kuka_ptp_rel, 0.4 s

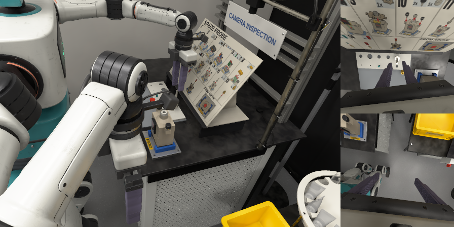R joints 108 97 -80 143 -68 108 -131, 230 -350 224, 0 0 -100, 0 -100 0, 128. L joints 89 22 -87 73 88 -92 61, 551 116 133, 0 0 -100, 17 -99 0, 36. Torso joints 360. Base. Camera 179 -633 653, 33 70 -63, 93 -35 9

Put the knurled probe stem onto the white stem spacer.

L: PTP_REL {A1 -2.45, A2 -0.02, A3 -0.65, A4 -0.08, A5 -1.71, A6 2.17, A7 -0.07}
